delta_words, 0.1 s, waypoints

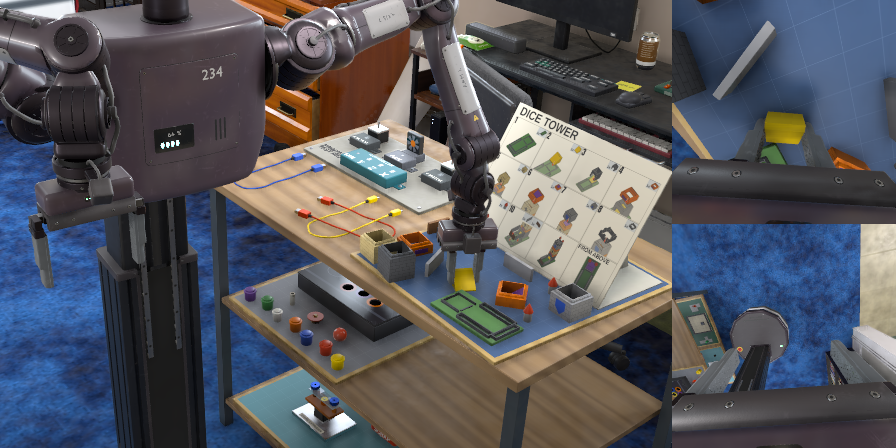R -297 650 1082, 0 100 0, -85 0 -53, 110. L 281 1031 1696, 0 100 0, 99 0 14, 41. Base. Camera 1861, 1 48 88, 100 -2 0

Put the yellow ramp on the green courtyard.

R down 1 near 1 tipaway 0 L up 15 near 5 tipaway 0 close 3 B500500500
